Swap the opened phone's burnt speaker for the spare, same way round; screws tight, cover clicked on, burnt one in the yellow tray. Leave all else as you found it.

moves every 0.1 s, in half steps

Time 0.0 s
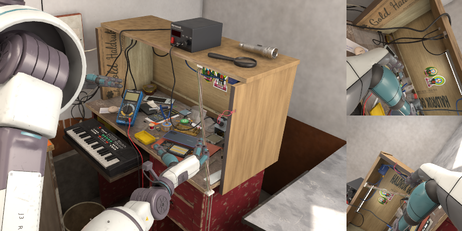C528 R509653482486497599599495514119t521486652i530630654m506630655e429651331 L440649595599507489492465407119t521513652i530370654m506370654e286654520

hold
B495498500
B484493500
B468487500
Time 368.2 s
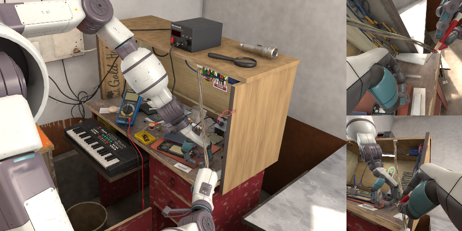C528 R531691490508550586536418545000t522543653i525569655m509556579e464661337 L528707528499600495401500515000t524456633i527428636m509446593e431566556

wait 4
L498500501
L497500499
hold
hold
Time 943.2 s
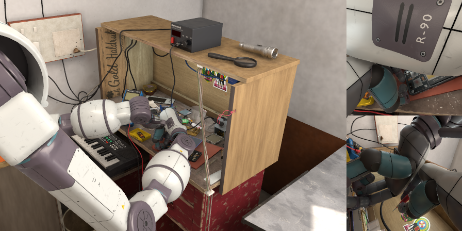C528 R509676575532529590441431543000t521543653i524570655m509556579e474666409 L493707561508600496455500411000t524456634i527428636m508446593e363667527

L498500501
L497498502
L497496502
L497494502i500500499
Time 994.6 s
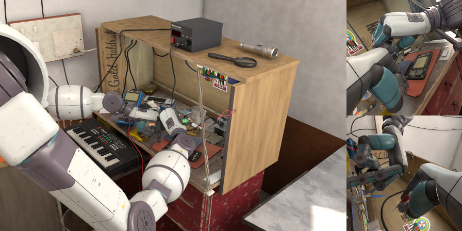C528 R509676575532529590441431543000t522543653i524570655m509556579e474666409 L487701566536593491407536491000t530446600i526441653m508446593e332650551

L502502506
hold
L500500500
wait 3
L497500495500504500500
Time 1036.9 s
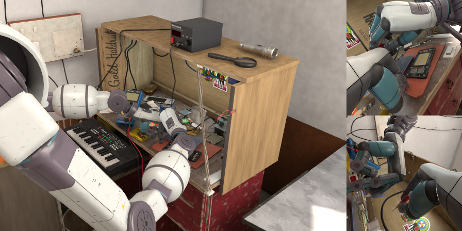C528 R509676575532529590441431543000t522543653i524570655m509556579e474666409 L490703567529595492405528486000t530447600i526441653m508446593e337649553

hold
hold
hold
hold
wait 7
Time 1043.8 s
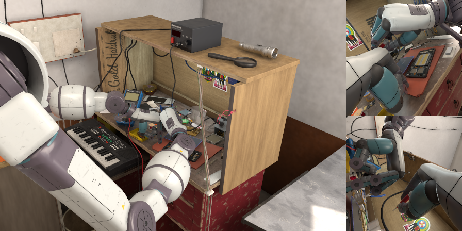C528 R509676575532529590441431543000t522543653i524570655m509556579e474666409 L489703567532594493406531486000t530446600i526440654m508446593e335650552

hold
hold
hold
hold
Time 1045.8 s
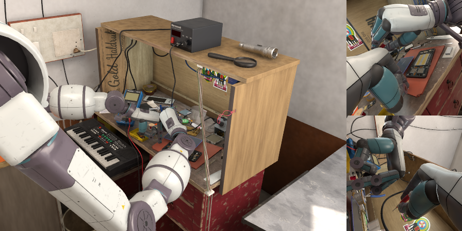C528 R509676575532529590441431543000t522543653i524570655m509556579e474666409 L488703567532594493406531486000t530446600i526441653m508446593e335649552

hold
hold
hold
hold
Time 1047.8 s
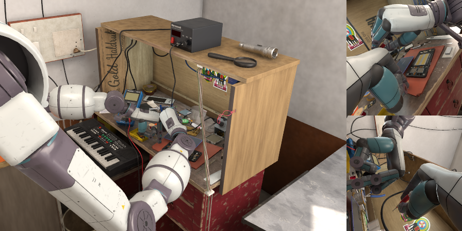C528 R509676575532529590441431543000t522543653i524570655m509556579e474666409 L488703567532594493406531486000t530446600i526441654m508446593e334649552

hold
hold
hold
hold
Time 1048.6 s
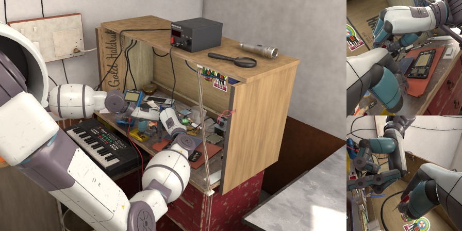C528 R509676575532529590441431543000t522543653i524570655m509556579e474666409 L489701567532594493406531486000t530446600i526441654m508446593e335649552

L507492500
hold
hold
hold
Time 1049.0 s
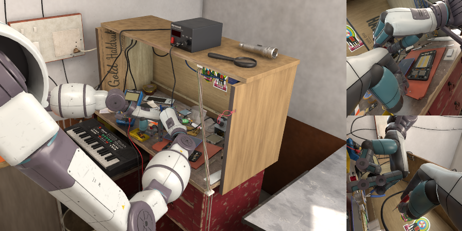C528 R509676575532529590441431543000t522543653i524570655m509556579e474666409 L489701567532594493406531486000t530446600i526441654m508446593e335649552

hold
hold
hold
hold
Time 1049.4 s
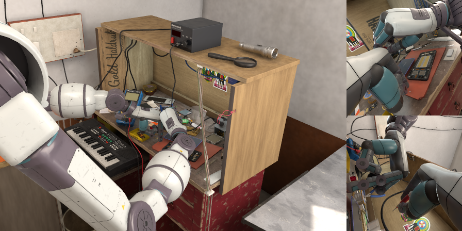C528 R509676575532529590441431543000t522543653i524570655m509556579e474666409 L489701568532594493406531486000t530446600i526441654m508446593e335649552

hold
hold
hold
hold
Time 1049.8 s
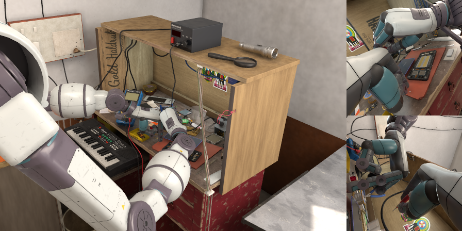C528 R509676575532529590441431543000t522543653i524570655m509556579e474666409 L489701568532594493406531486000t530446600i526441654m508446593e335649553

hold
hold
L490482495499498503500
L480466487499496506500
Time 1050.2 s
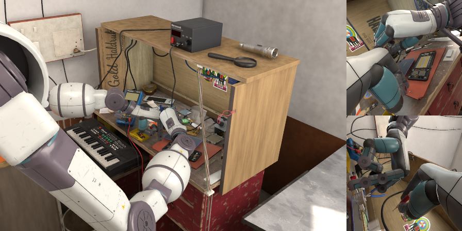C528 R509676575532529590441431543000t522543653i524570655m509556579e474666409 L488700567532595492406530485000t530446600i526441654m508446593e335649553

L467464479498492511500
L457476471495488518500
L450482468495486522500
L454482470496486519500
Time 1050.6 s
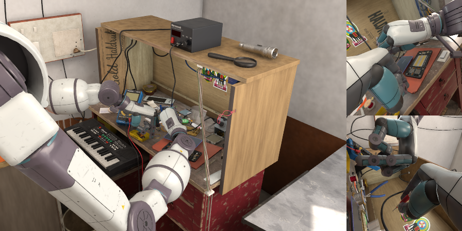C528 R509676575532529590441431542000t522543653i524570655m509556579e474666409 L480694562522597492405520478000t530446600i526441654m508446593e329649551

L471490481497492514500
L488496493
hold
L500500500500500500500
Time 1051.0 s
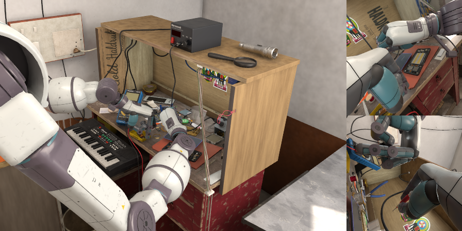C528 R509676575532529590441431543000t522543653i524570655m509556579e474666409 L476692560517598492405514474000t530446600i526441654m508446593e328649551

L500500500
hold
hold
Lt500499509i499490503
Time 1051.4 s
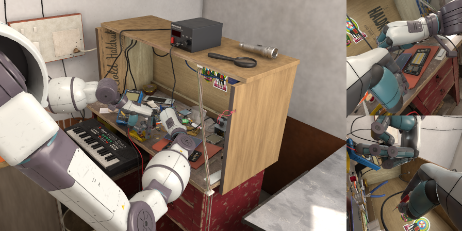C528 R509676575532529590441431543000t522543653i524570655m509556579e474666409 L476692560517598492405514474000t530446600i526440654m508446593e328649551

Lt497509534i496467505
Lt494538551i496447503
Lt493560540i497450498
Lt495557517i499460494
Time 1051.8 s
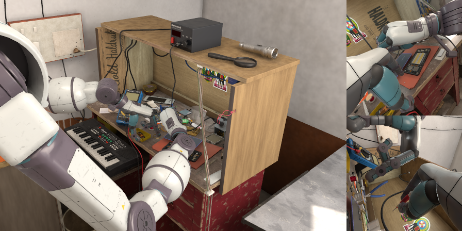C528 R509676575532529590441431543000t522543653i524570655m509556579e474666409 L476692560517598492405514474055t523492654i521386657m508446593e328649551

Lt498532501
Lt499513498
Lt500504499
hold
Lt500499500i500502500
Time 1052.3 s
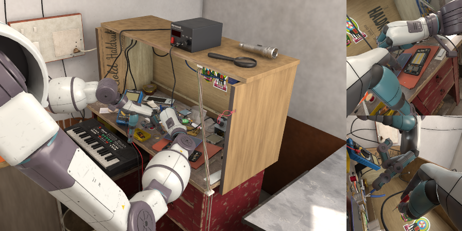C528 R509676575532529590441431543000t522543653i524570655m509556579e474666409 L476692560517598492405514474084t521513652i521373654m508446593e328649551

Lt500495501i500506501
Lt500492501i500508501
Lt500491501i500506499
Lt500490500i500504498
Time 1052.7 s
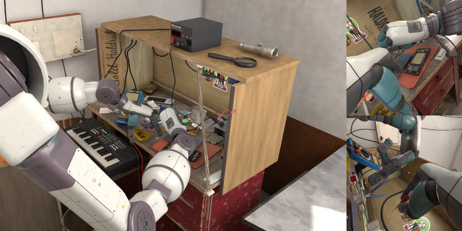C528 R509676575532529590441431543000t522543653i524570655m509556579e474666409 L476692560517598492405514474067t522503653i522386656m508446593e328649551

Rt500508498i501490497 Lt500490500i500503498
Lt500489500i500504499
Lt500490500i500507500
Lt500490496i500510496
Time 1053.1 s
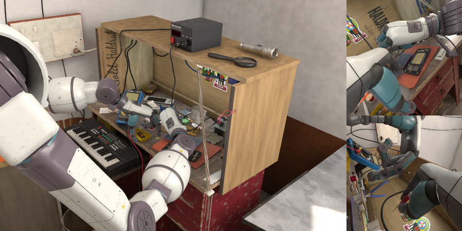C528 R509676575532529590441431543000t521542653i524569655m509556579e474666409 L476692560517598492405514474050t522490653i522393655m508446593e328649551

Lt501490488i501511490
Lt502490484i502510485
Lt501493486i502508485
Lt501493491i502508491
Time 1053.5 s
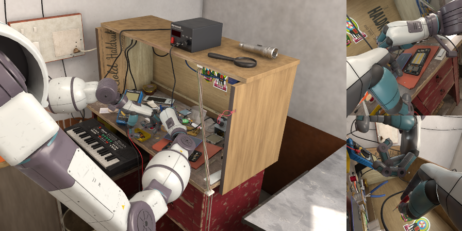C528 R509676575532529590441431543000t521542653i524569655m509556579e474666409 L476692560517598492405514474030t524477636i524408637m508446593e328649551

Lt500492495i501509496
Lt500490498i501510499
Li501510500
Rt502509498i501492497 Lt500495500i501510500
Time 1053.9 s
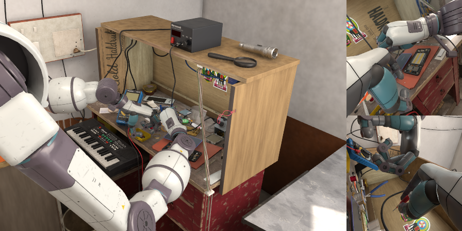C528 R509676575532529590441431543000t521542653i524569655m509556579e474666409 L476692560517598492405514474014t524467633i526420635m508446593e328649551

Lt501494500
Lt501493500i501505500
Lt500492500i500504500
Lt500498500i500501500
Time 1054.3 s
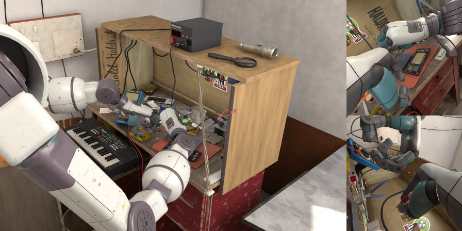C528 R509676575532529590441431543000t521543653i524569655m509556579e474666409 L476692560517598492405514474002t524459634i527427635m508446593e328649551

Lt500501498i501504498m500500499
Lt500502500i500501500m500499500
Lt500497500
Lt500495501m500500501
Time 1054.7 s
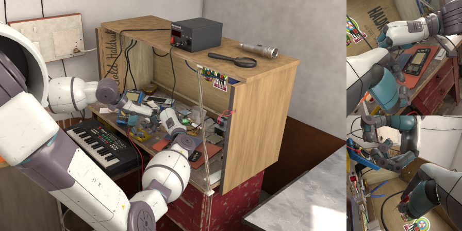C528 R509676575532529590441431543000t521543653i524569655m509556579e474666409 L476692560517598492405514474002t524459633i527428635m508445593e328649551

Lt501495498i501504498m500500499
Lt500499500i500501500m500501500
Lt500499500i500501500
Lt500496499i500503499m500500498
Lt500499501i500499501m500499500
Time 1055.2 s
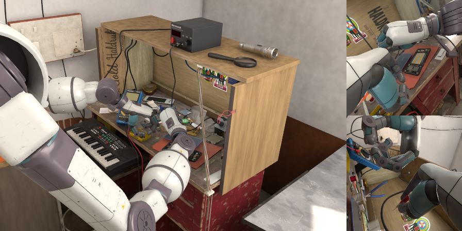C528 R509676575532529590441431543000t521543653i524569655m509556579e474666409 L476692560517598492405514474000t525455633i527430635m508446592e328649551

hold
L503502501m500500502
L515512512497498507500
L527524523496496512500
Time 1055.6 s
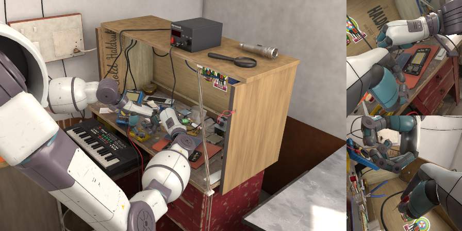C528 R509676575532529590441431543000t521543653i524569655m509556579e474666409 L477693560516598491405513473000t525455634i527429636m508446593e329649551

L536530529495494515500
L536532529496494517500
L528526525497494514500
L520520520498496508500
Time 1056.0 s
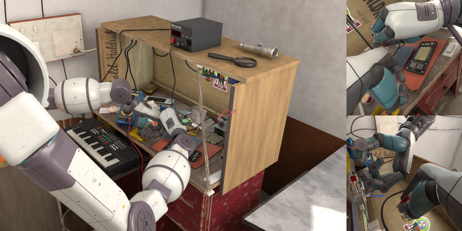C528 R509676575532529590441431543000t521543653i524569655m509556579e474666409 L483700566505599488405502469000t525455634i527429636m508446593e342650552

L510518512
L510514508
L508514505
L507514507
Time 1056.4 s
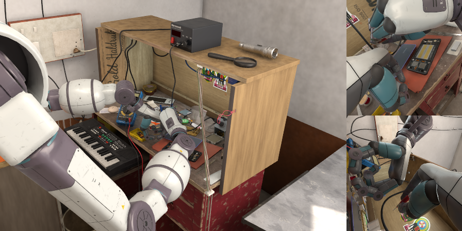C528 R509676575532529590441431543000t521543653i524569655m509556579e474666409 L485702568504599488405500469000t525455634i527429636m508446593e345651552

L507514507
L506512506
L505508504
L501504502
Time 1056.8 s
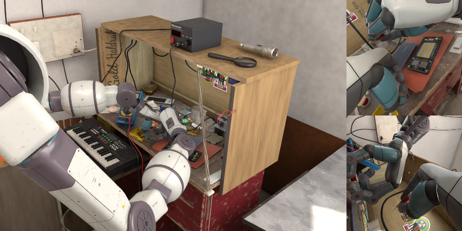C528 R509676575532529590441431543000t521543653i524569655m509556579e474666409 L486705569504599488405500469000t525455634i527429636m508446593e347651551

hold
hold
L503500493
L504502488
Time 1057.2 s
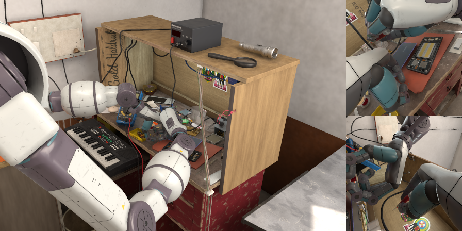C528 R509676575532529590441431543000t521543653i524569655m509556579e474666409 L487705569504599488405500469000t525455634i527429636m508446593e347651551

L505504485
L506504487
hold
hold
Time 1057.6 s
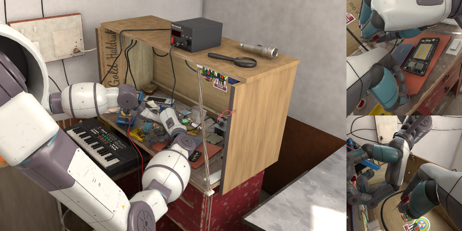C528 R509676575532529590441431543000t521543653i524569655m509556579e474666409 L488706566504599488405500469000t525455634i527429636m508446593e347652550

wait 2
Lt499496500i500504500
Rt502510497 Lt500495500i501505500
Lt500495500i501505500
Lt500498499i500502499m500500499
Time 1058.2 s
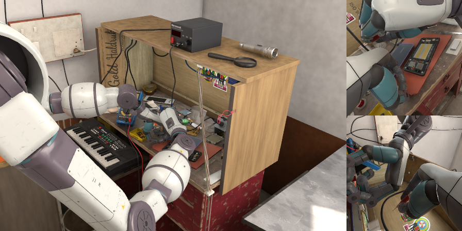C528 R509676575532529590441431543000t521543653i524570655m509556579e474666409 L488706566504599488405500469000t524451634i528433636m508446593e347652550

Lt500497498i500503498m500500496
hold
Lm500500496
Lm500500496
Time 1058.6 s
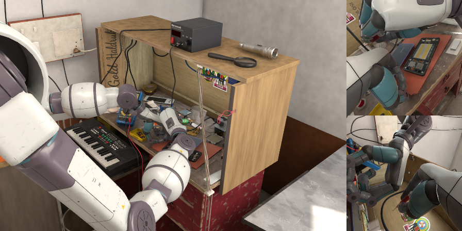C528 R509676575532529590441431543000t521543653i524570655m509556579e474666409 L488706566504599488405500469000t524450633i528434635m509446589e347652550

hold
Lt500499499i500502499m500500499
Lt500501500i500499500m500500502
Lt500505500i499495500m500500503
Lt500505500i499494500m500499504
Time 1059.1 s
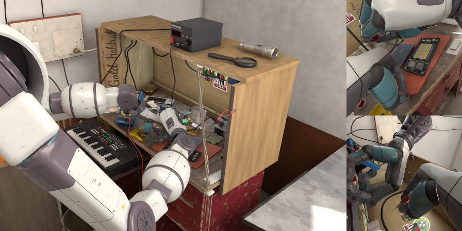C528 R509676575532529590441431543000t521543653i524570655m509556579e474666409 L488706566504599488405500469000t524451633i527433635m509446588e347652550

Lm500500503
Lm500500503
hold
Lm500500502
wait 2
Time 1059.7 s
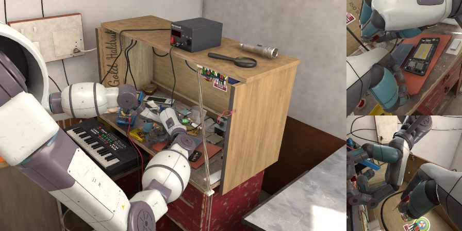C528 R509676575532529590441431543000t521543653i524570655m509556579e474666409 L488706566504599488405500469000t524456633i527427635m509446593e347652550

L499502498
hold
L500504500
hold
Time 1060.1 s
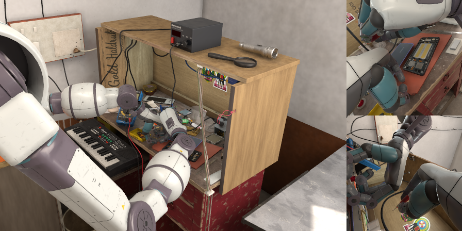C528 R509676575532529590441431543000t521543653i524570655m509556579e474666409 L487706566504599488405500469000t524456633i527427635m509446593e347652550

L500504500
hold
hold
L500502500
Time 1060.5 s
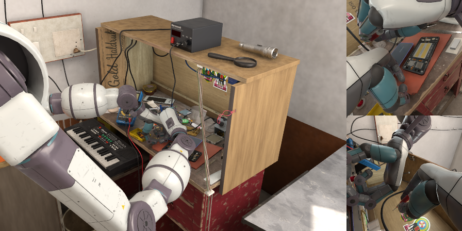C528 R509676575532529590441431543000t521543653i524570655m509556579e474666409 L487707566504599488405500469000t524456633i527427635m509446593e347653550

hold
hold
hold
L501500502
L499500503
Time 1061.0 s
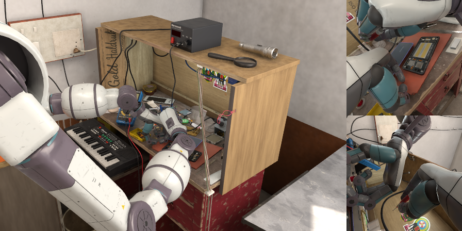C528 R509676575532529590441431543000t521543653i524570655m509556579e474666409 L488707566504599488405500469000t524456633i527427635m509446593e347653550

L501500502
L502500499
hold
hold
L499500498
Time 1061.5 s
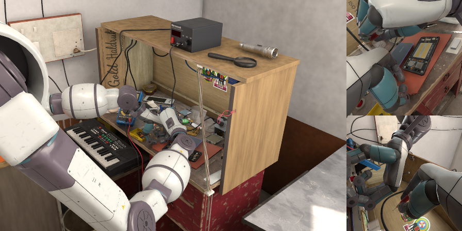C528 R509676575532529590441431543000t521543653i524570655m509556579e474666409 L488707566504599488405500469000t524456633i527427635m509446593e348653550

hold
hold
hold
Lt500497500i500503500
Lt500495500i500505500
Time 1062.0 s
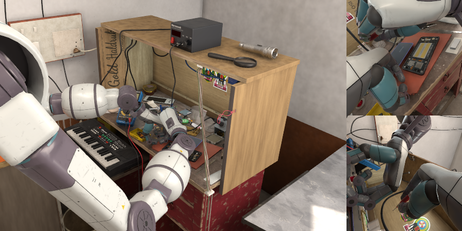C528 R509676575532529590441431543000t521543653i524570655m509556579e474666409 L488707566504599488405500469000t524455633i527428636m509446593e347653550

hold
Lt500496500i500505500
Lt500501500i500500499
Lt501498499i501502499m500500498
Li501503499m500501496
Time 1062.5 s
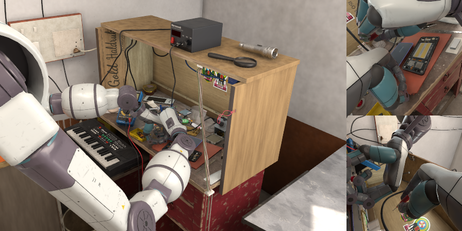C528 R509676575532529590441431543000t521543653i524570655m509556579e474666409 L488707566504599488405500469000t524451633i528432635m509445593e347653550

hold
Li500503499m500500496
Lm500500496
Lt500498499m500500496
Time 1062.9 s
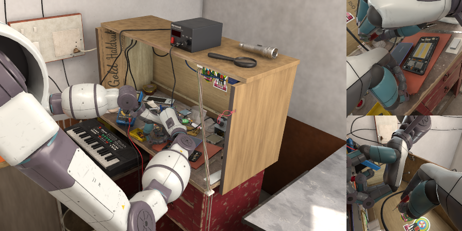C528 R509676575532529590441431543000t521543653i524570655m509556579e474666409 L488707566504599488405500469000t524451633i528434635m509446587e347653550

Lm500500497
Lm500499497
hold
hold
L500498500
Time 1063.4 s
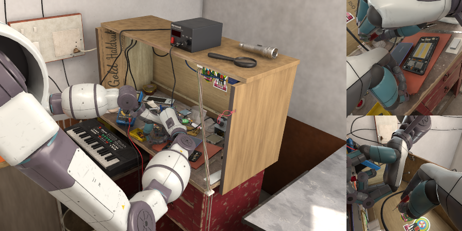C528 R509676575532529590441431543000t521543653i524570655m509556579e474666409 L488707566504599488405500469000t524451633i528434635m509445583e347653550

hold
L500496500
hold
hold
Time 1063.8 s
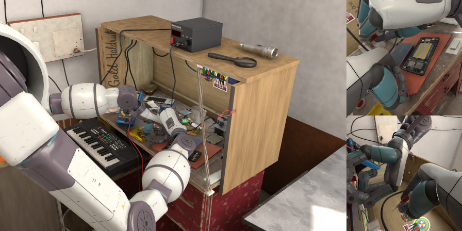C528 R509676575532529590441431543000t521543653i524570655m509556579e474666409 L488707566504599488405500469000t524451633i528434635m509445583e347653550

hold
hold
R513500472498504501500 L500498500
R525500443498506504500 L500496500
R529498424500506507500 L500494500
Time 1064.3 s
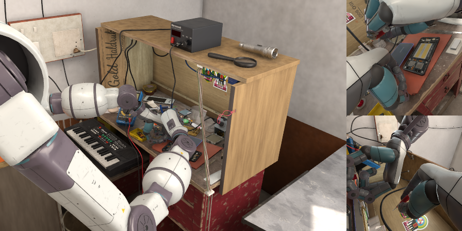C528 R511676571533530589442431544000t521543653i524570655m509556579e475667403 L488707566504599488405500469000t524451633i528434635m509445583e347652550

R520492425502500511500 L502494499
R510492427506494517500 L500494500
R504488428508490523500 L500494500
R498494430507492526500 L500494500
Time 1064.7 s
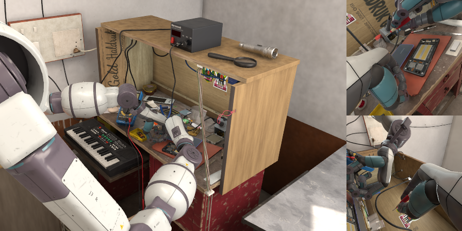C528 R514675556530531590449425542000t521543653i524570655m509556579e476667389 L488705566504599488405500469000t524451633i528434635m509445583e347652550

R496498428506496524500 L500492500
R494510428502504525500 L500492500
R491518427497510525500 L500492500
R492522429493512526500
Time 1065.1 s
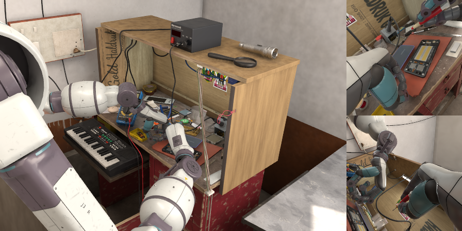C528 R512676539524535591466415541000t521543653i524570655m509556579e471669375 L488704566504599488405500469000t524451633i528434635m509445583e347652551

R496522428492512524500
R503518431496512527500
R507514434500510529500
R510510434501506531500
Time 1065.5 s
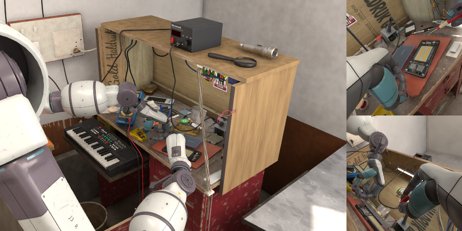C528 R512680525523542588486412546000t521543653i524570655m509556579e465669361 L488703566504599488405500469000t524451633i528434635m509445583e347652551

R514508434501506531500
R515508435501506531500
R515510435501506531500
R520508439501506531500
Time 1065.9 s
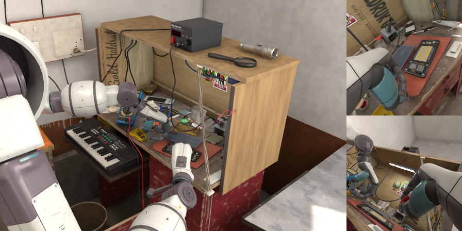C528 R515681511516546587507411546000t521543653i524570655m509556579e462667350 L488703566504599488405500469000t524451633i528434635m509445583e347652551

R527514439500506529500
R538520444500506526500
R548526445499506524500
R552530447499506524500
